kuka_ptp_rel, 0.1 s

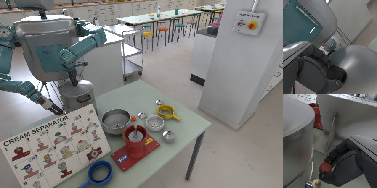R joints 35 24 -45 94 44 -53 36, 493 -32 153, -14 48 -86, 96 27 0, 20, tips 15 28 124, 21 63 126, 5 63 125. L joints 98 15 -102 69 130 -100 -121, 429 94 302, 0 -1 -100, 99 12 0, 28, tips 15 -23 124, 20 -68 125, 4 -65 125. Torso joints 384. Base. Camera 1406 126 824, -75 33 -57, 40 92 0

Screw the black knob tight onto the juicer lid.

R: PTP_REL {A1 -0.27, A2 0.07, A3 -0.03, A4 0.35, A5 -0.27, A6 -0.01, A7 0.23}
R: GRIP(5.2)
R: SET_thumb({thumb_x -0.1, thumb_y 1.4, thumb_z -0.1})
R: SET_index({index_x -0.3, index_y -1.7, index_z -1.0})
L: GRIP(13.5)
